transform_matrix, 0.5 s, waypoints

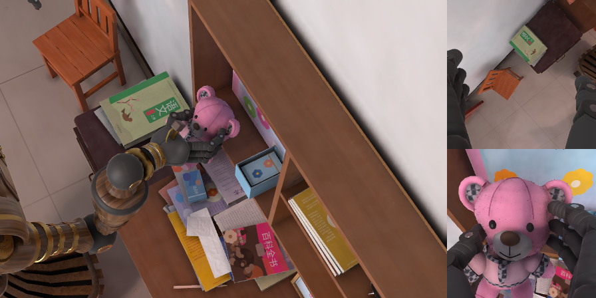R 605 -164 577, 90 26 -36, 28 -96 2, 72, tips 0 -50 145, 23 38 147, 0 40 147, -23 37 147. L 418 373 604, 42 -8 -91, -68 -69 -25, 126, tips 0 76 145, 23 -74 147, 0 -74 147, -23 -74 147. Camera 341 -761 1874, 19 37 -91, 90 -43 2
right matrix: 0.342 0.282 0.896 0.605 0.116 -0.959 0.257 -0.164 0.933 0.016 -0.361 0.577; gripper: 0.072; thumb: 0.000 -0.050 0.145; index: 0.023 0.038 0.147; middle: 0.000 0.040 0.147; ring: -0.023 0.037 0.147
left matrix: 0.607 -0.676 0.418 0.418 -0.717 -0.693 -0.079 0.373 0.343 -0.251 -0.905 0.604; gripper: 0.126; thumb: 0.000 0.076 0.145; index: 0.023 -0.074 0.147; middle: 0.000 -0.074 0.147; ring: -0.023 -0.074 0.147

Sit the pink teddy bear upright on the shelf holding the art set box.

right matrix: 0.141 0.213 0.967 0.675 0.102 -0.974 0.200 -0.168 0.985 0.071 -0.159 0.572; gripper: 0.057; thumb: 0.000 -0.046 0.145; index: 0.023 0.036 0.146; middle: 0.000 0.037 0.147; ring: -0.023 0.034 0.146
left matrix: 0.607 -0.676 0.418 0.419 -0.717 -0.693 -0.079 0.373 0.343 -0.251 -0.905 0.604
